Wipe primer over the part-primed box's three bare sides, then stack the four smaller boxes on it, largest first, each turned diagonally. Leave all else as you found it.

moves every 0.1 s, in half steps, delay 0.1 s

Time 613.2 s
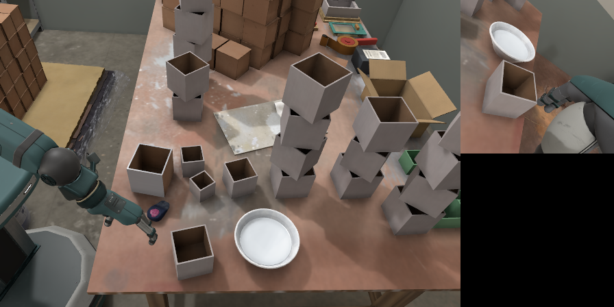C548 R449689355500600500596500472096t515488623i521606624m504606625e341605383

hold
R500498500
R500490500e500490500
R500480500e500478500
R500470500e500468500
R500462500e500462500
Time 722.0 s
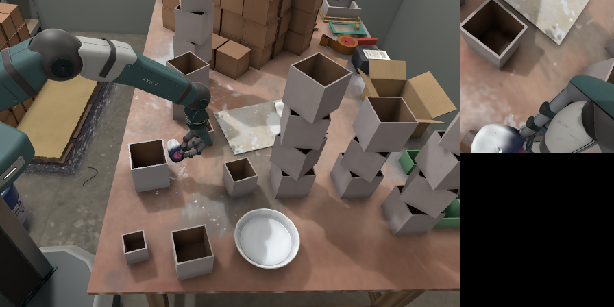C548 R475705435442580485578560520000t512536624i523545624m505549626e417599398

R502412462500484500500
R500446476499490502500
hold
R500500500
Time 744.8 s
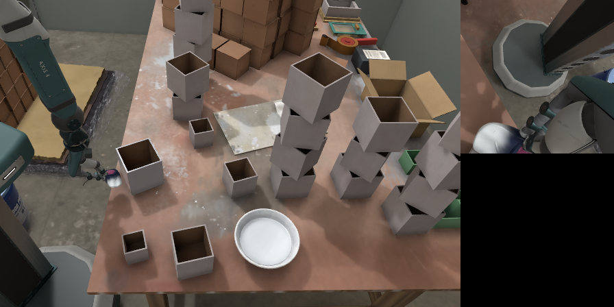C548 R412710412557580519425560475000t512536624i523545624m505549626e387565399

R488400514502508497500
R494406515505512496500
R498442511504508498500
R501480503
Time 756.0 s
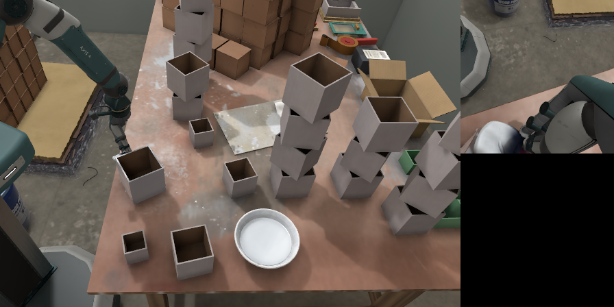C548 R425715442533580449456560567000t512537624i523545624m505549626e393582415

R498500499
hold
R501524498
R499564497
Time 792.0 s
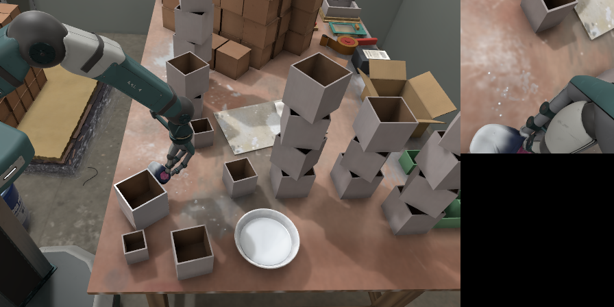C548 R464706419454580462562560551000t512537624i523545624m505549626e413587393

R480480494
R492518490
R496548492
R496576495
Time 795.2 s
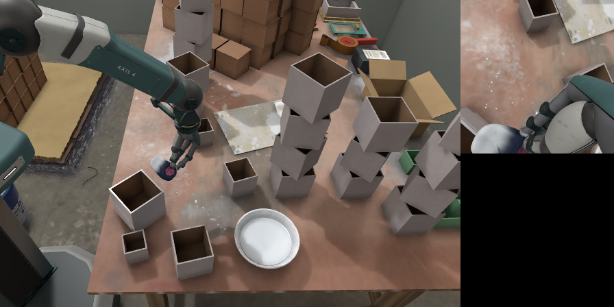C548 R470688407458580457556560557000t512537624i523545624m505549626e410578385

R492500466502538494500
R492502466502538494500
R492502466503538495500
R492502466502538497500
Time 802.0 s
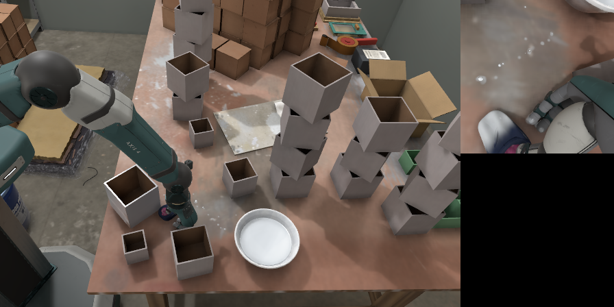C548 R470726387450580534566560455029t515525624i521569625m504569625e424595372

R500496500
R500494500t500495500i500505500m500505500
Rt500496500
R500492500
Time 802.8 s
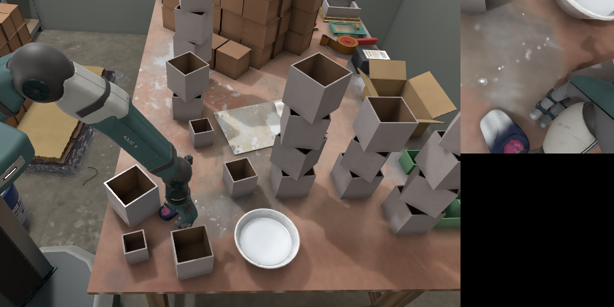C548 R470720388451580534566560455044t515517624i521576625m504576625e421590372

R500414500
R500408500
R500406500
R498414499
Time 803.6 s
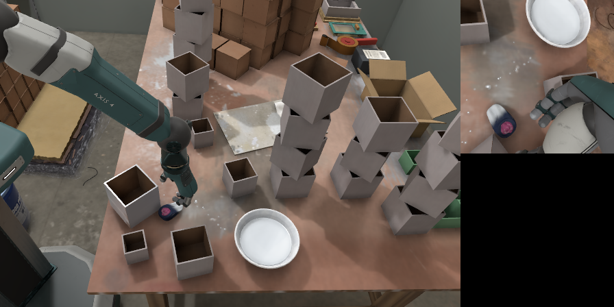C548 R470690387451580534566560455044t515517624i521577625m504576625e408572370

B499500500
B491500500
B478500500
B468500500
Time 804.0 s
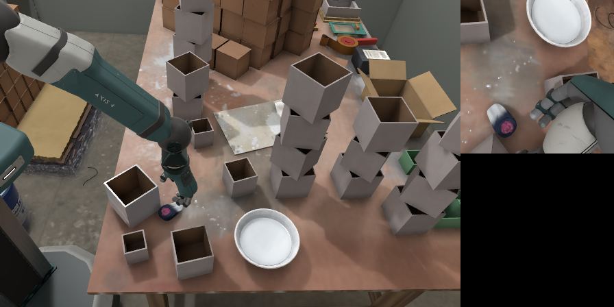C548 R469690388450580534566560455044t515517624i521577625m504576625e407572371

R494496501 B470500501
B482500501
hold
hold
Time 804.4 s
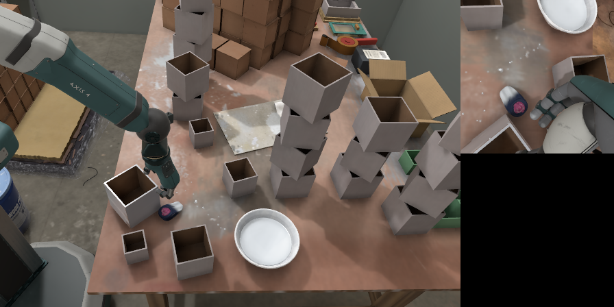C548 R457690393451580534566560455044t515517624i521577625m504576625e397572376

hold
hold
hold
hold
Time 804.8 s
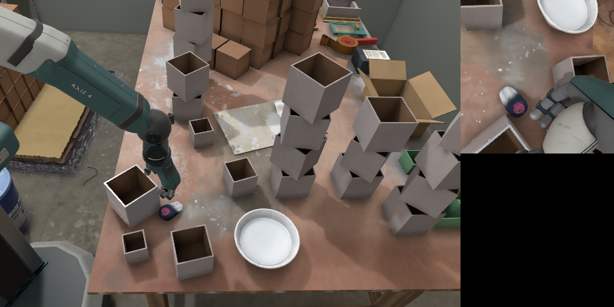C548 R458690393450580534566560455044t515517624i521577625m504576625e397572376

Rt500499500i500501500
Rt500491501i500512499m500506500
Rt497473498i500526496m500517499
Rt501458490i500543487m500535493
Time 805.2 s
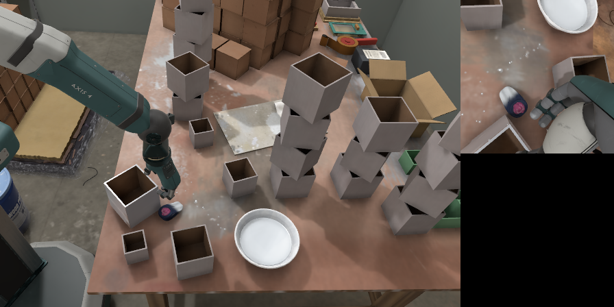C548 R458690393450580534566560455048t515515625i521580625m504578625e397572376

Rt501458483i500540484m500542487
Rt500474486m500536485
Rt500487489i500511492
Rm500508494
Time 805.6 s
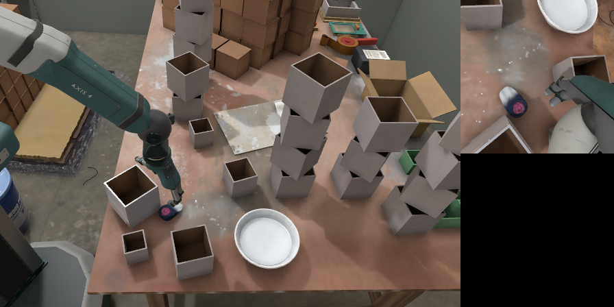C548 R458690393450580534566560455096t515471613i521626610m504622614e397572376

Rt501497496
R507500493501494496500t501504505i500492508m501490508
R529498469501474481500t501512510i500489510m501488510
R547498445499456470500i500488510m500488510
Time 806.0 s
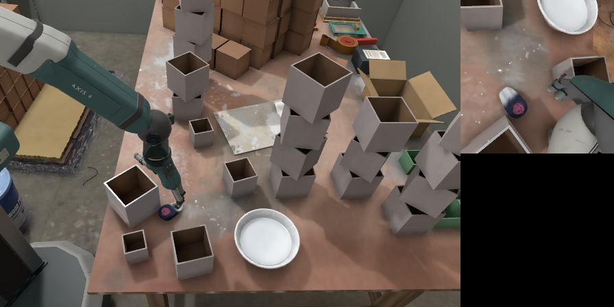C548 R459690392451581533568559456096t515465607i521628609m504628610e397572375

R551498436495452465500t500510506i500492505m500495504
R549500439489452463500t500506503i500493503m500494503
R546504440484452463500t500504502i500496502m500496502
R543508437480452465500i500499500m500499500
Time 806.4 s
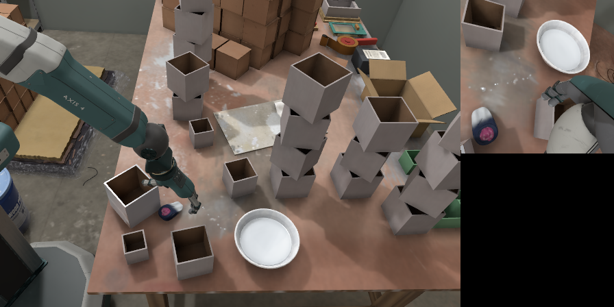C548 R470690379464592515590539482096t515478617i521615619m504616620e397571370

R538512434476454464500t500496498i500497502m500498501
R536514433473456465500i500499501m500499501
R535516434468458466500t500501500i500501499m499500500
R531516444469464471500t500507503i500498500m500498500
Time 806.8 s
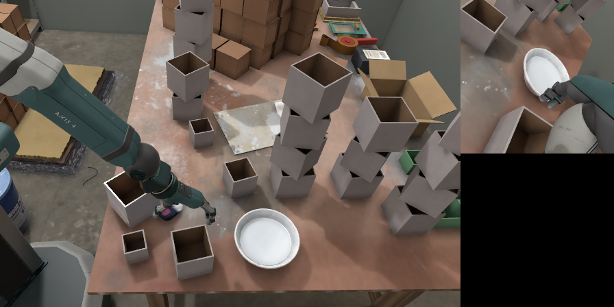C548 R480693365488599490599513511096t516477617i521612620m504613621e398572365

R517508465481480485500t500504502i500501500m500500501
R503502488i500498501m500499500
R499500497499500497500t500506502i500494502m500497501
Rt500499500i500501500m500501500
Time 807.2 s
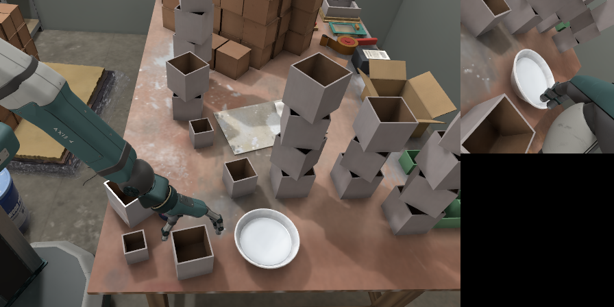C548 R485695357504597475596503526096t515481619i521612620m504613622e400574363

R501500498500500500500i500503499
Rt500497499
hold
R498510499
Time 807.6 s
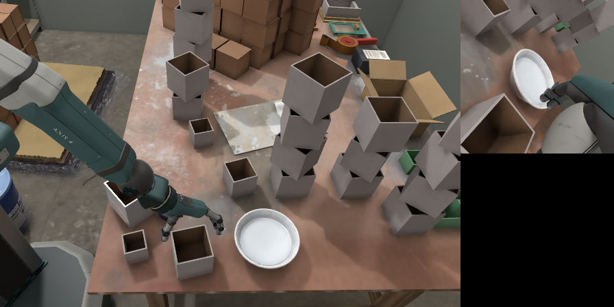C548 R485695357504597475596502526096t515481619i521613620m504614622e400574362

R499540497
R501566496
R501566496
R501548498
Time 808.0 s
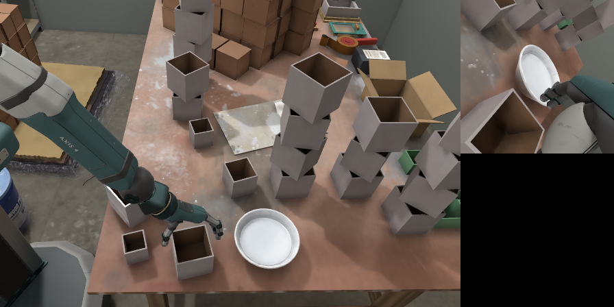C548 R485702356504597475596503526096t515481619i521613620m504614622e403579362

R500524500
hold
hold
Rt500506503i500493504m500490503
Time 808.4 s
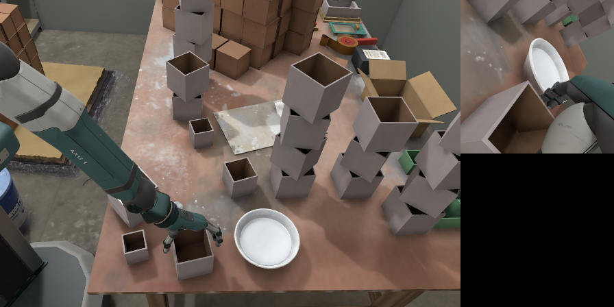C548 R485709356504597475596503526096t515481619i521613620m504614622e406584362

Rt500511505i500489505m500487503
Ri500489505m500488503
Rt500508503i500490502m500492501
Rt500508501i500504498m500494500
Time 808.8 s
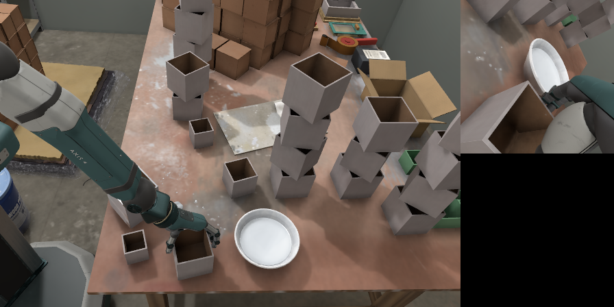C548 R485709356504597475596503526096t515490623i521604624m504602625e406584362

Rt500503501i500494502m500497501
Rt500515502i499486503m500494500
Rt500525503i499477504m500489501
Rt500527503i499481503
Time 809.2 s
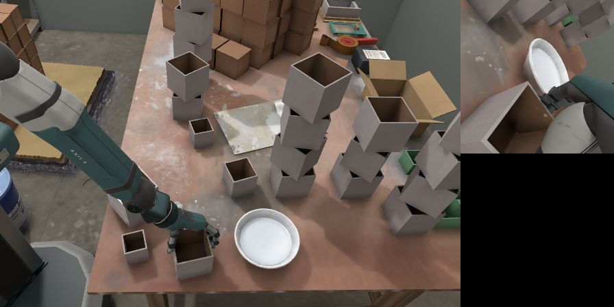C548 R485709356504597475596502526094t515491624i521601625m504600625e406584362

Rt501531504i500479501m500486500
Rt501530504i500480501
Rt501529504i500481501
R498502499
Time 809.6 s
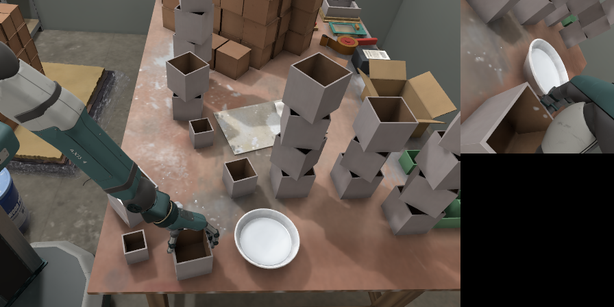C548 R485709356504597475596503526092t515490624i521598626m504598625e406583362

R498502499503504499500t501529504i500483501m500488500
R499502497511514502500
R501502498517522504500
R501500498518526502500
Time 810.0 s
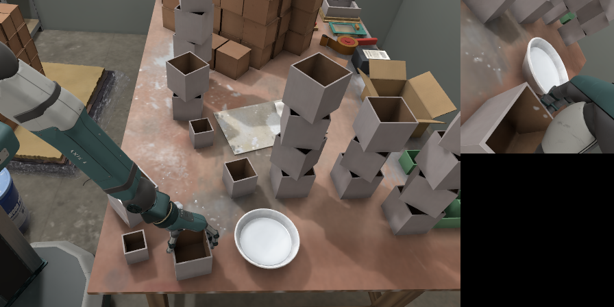C548 R485709356502597478598503522092t514490624i521597625m504598625e406583361

R501500498519526501500t503528504i499484501
R501500498519526501500
R500502500517526500500
R498502499517526500500
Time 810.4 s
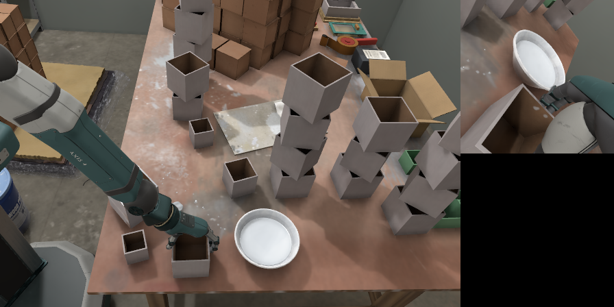C548 R485709356498600491600503503092t515490624i521597625m504598625e406584360

R498502499517526500500
R498502499518526498500
R498502499517526497500t502527504i500485502m501489500
R498502499518526495500
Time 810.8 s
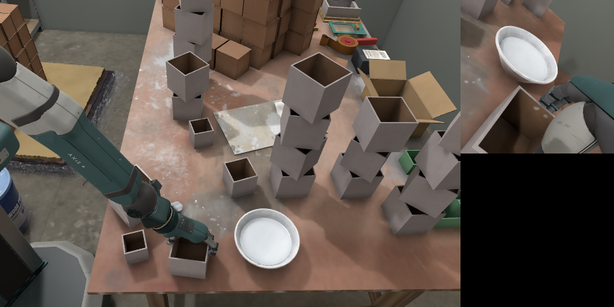C548 R485709356498600504599503485092t515490624i521597625m504598625e406584360

R499502497518526495500
R499502497518526495500t502528504m500488500
R498502499516522494500t501519504i499490501m500492500
R498502499509514497500t500504501i500498500m500498500
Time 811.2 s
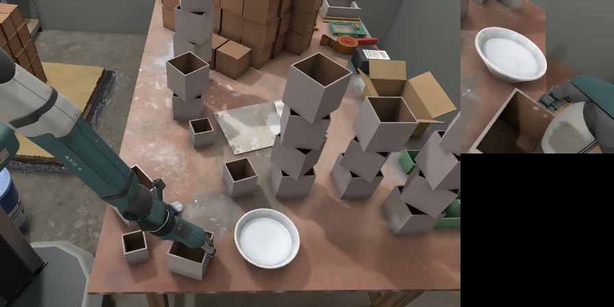C548 R485708356503599517594503466092t515490624i522597625m504598625e406583359

R500502500t500499500i500502500m500501500
Rt500497499i500504500m500503500
Rt500495498i500507499m500508500
Rt500493497i500507498m500509499
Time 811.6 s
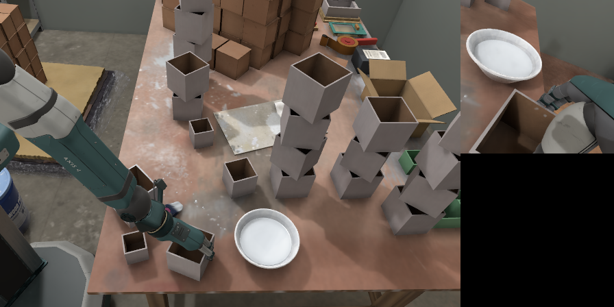C548 R485709356505598521592503461096t515488623i522600625m504600625e406583359

Rt500497498m500506499
R500500500t500501500
Rt500503501
Rt502502501
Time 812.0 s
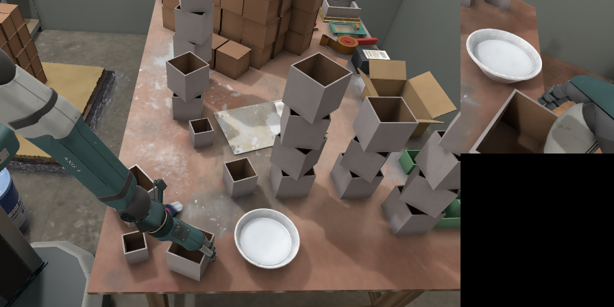C548 R485709356505598521592503461096t515483621i522607623m504608624e406584359

Rt502501501m500499500
Rt500501500
Rt499501500
R500498500498498499500
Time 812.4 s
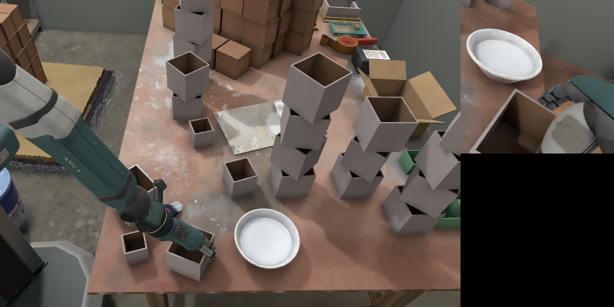C548 R485709356505598521592503461096t517486622i522607623m504608624e406584359

R499498502497494501500
R499498504496492502500
hold
hold
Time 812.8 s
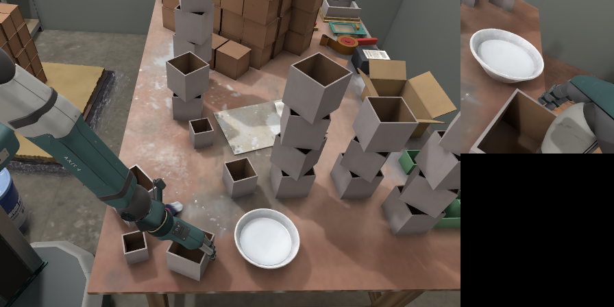C548 R485709357504598519593503464096t515487622i522607623m504608624e406583359

Rt500500501i500499501m500498501
Rt500510502i499490502m500489501
Ri499489502m500489501
Rt500511501m500487500
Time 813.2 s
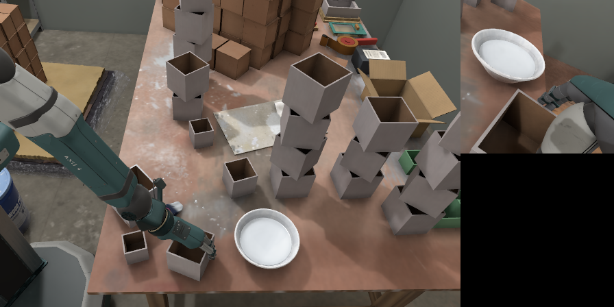C548 R485708357504598519593503464096t515488623i521605624m504604625e406583359

Rt500511502i500496501m500499500
R500498500t500522503i500487503m500495501
Rt500534502i500479503m500490501
Rt501535501i500477503m500488501
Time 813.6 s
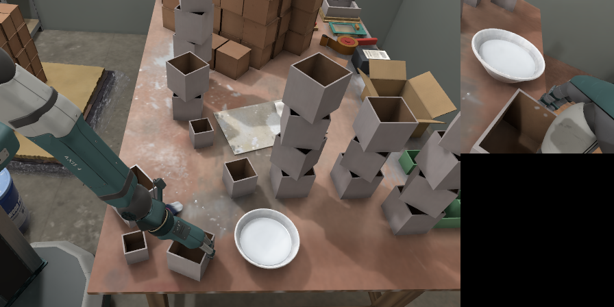C548 R485708357504598519593503464092t516494624i521601625m504601625e406583359

Ri499477502m500487500
hold
Ri499477502
hold
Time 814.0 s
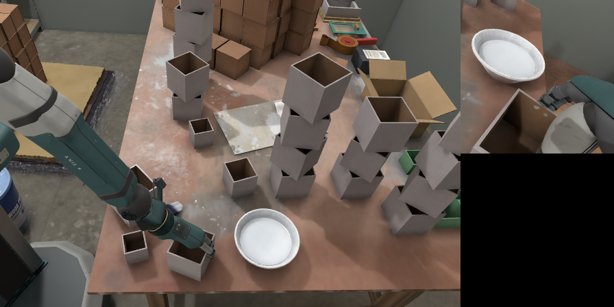C548 R485708357504598519593503464091t515494624i521600625m504600625e406583359

R498486499
R498468499
R498446499
R498428499
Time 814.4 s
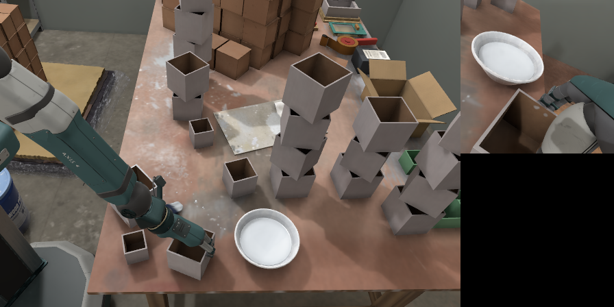C548 R485705357504598519593503464091t515494624i521600625m504600625e404581359

R500442500
R500474500
hold
hold
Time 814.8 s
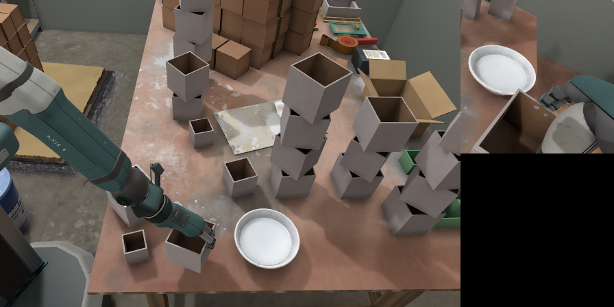C548 R485695357504598519593503464091t515494624i521600625m504600625e399574360

R481466524500496500500
R463432550500490500500
R453418562498488499500
R450424563500488500500
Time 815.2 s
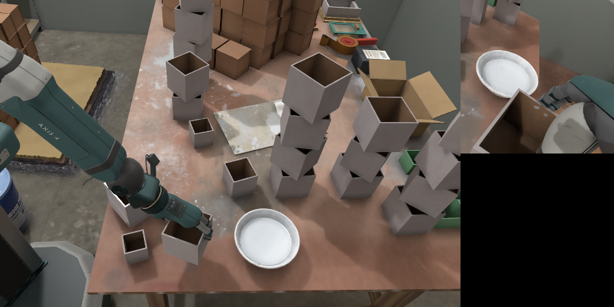C548 R481688362504598519595503467091t515494624i521600625m504600625e394568362

R445438566502486501500
R437452574502484501500
R427470578500484500500
R421486579502482501500
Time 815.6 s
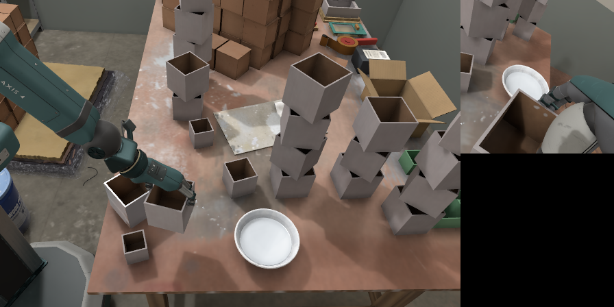C548 R469674375502598519597502477091t515494624i521600625m504600625e380557368

R417496574501482503500
R414500572502482501500
R411500570502480501500
R414500562500482500500
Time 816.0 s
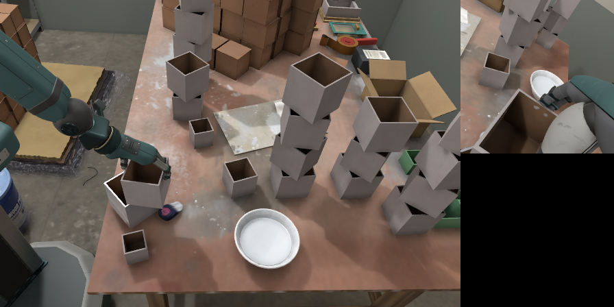C548 R451673390500598519599502490091t515494624i521600625m504600625e368552372

R446500540502488501500
R479500520
hold
hold
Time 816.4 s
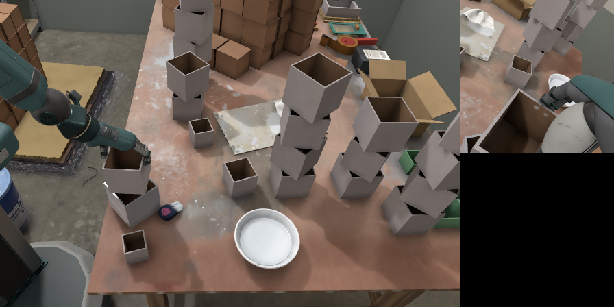C548 R439673398498598519600502498091t515494624i521600625m504600625e362549373

hold
hold
hold
R499498502
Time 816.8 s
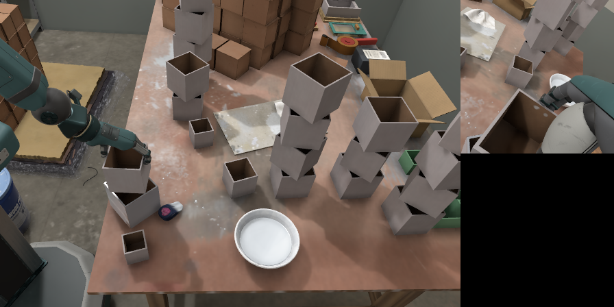C548 R439673399498598519600502498091t515494624i521600625m504600625e362549373

hold
hold
hold
R498510499
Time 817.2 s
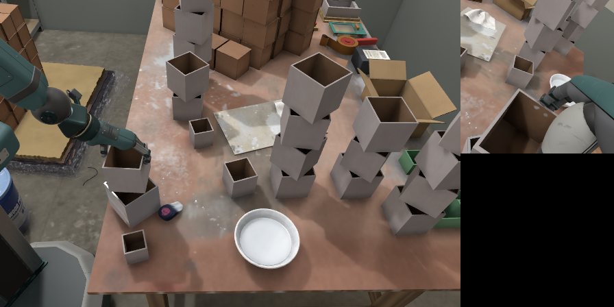C548 R439673399498598519600503499091t515494624i521600625m504600625e362549373

R497520498
R498524499
R498524499
R498520499
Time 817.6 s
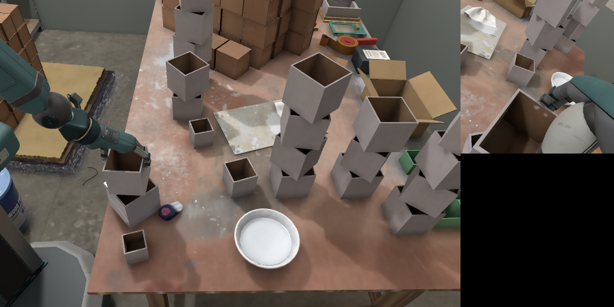C548 R439676399498598519600503499091t515494624i521600625m504600625e365550374

R498516499
hold
hold
hold
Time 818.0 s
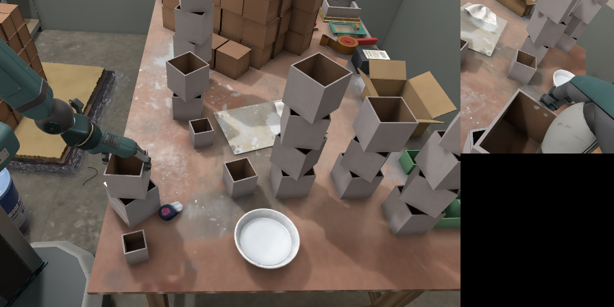C548 R439679399498598519600503498091t515494624i521600625m504600625e368552375

Rt500517502i500488502m500494500
R500500500t500499500i500499500m500499500
Rt500498500i500502500m500502500
Rt500497500i500504500m500504500
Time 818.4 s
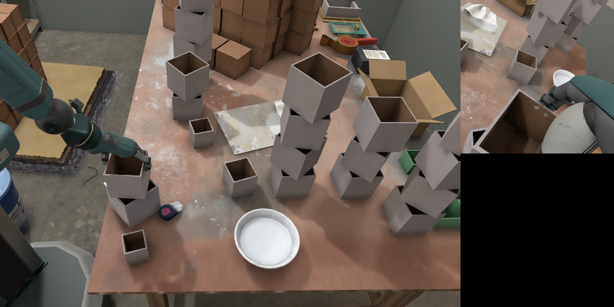C548 R439679399498598519600503498093t515493624i521600625m504601625e368552375

Rt500494498i500509497m500511497
Rt500489495i500511495m500512496
Rt500491496i500508496m500507497
Ri500503498
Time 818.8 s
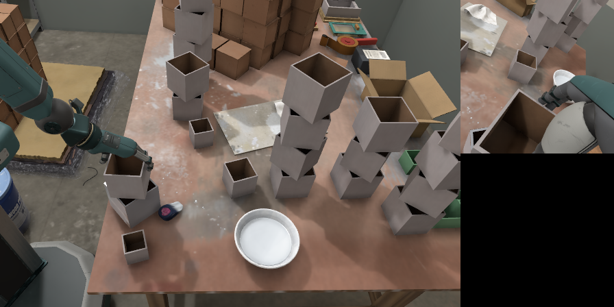C548 R439679399498598519600503499096t515485622i521609622m504611623e368552375

hold
hold
hold
Rt500501500
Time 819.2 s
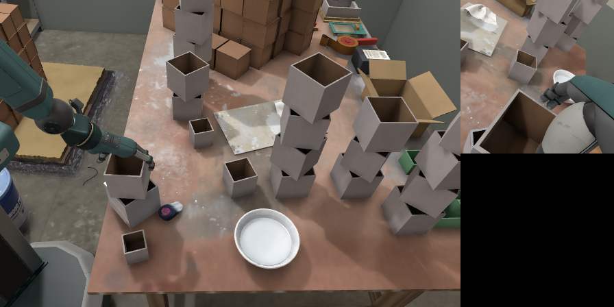C548 R439679399498598519600502499096t515480620i521612620m504613622e368552375

R500490500
R498472499
R498454499t500501500
R498440499
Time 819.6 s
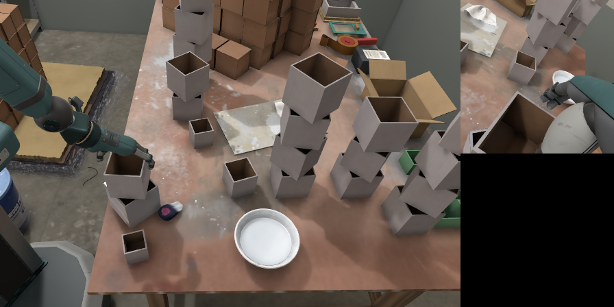C548 R439677399498598519600502499096t515481620i521612620m504613622e365551374

R500446500
R500472500
R502494501
hold
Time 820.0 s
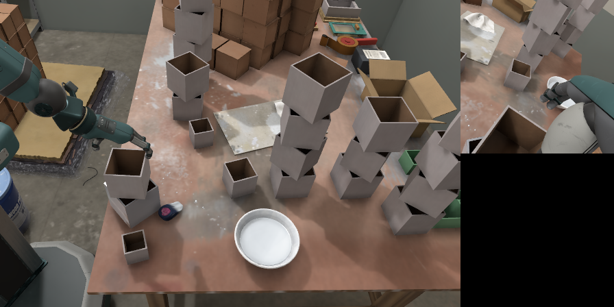C548 R438667399498598519600502498096t515482620i521612620m504613622e356547372

hold
R543500512496494499500t500504503i500496503m500495503
R587500526493488500500
R604504532491486499500i500497502m500499500
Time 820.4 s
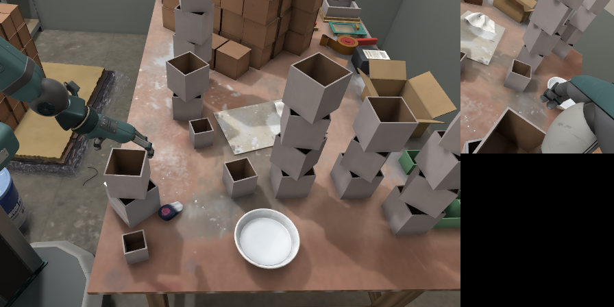C548 R442667400498598518600502500096t515482620i521612621m504612622e359548373

R602504531492486497500t500507502i500494502m500497500
R598510531492486497500t500501501i500498501m500499501
R598520531492486497500
R598532531492486497500
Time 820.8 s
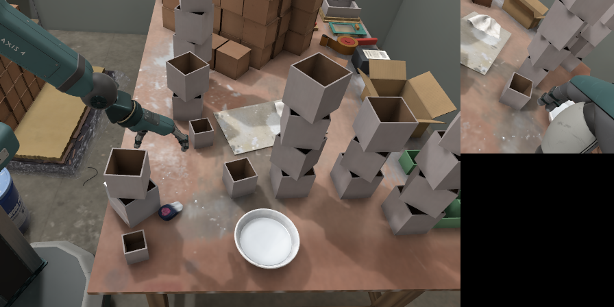C548 R464668406496599511599502510096t515489623i521606624m504608624e375555378

R594538528492488497500
R590544528492488497500
R590550528493486495500
R588554527493486495500
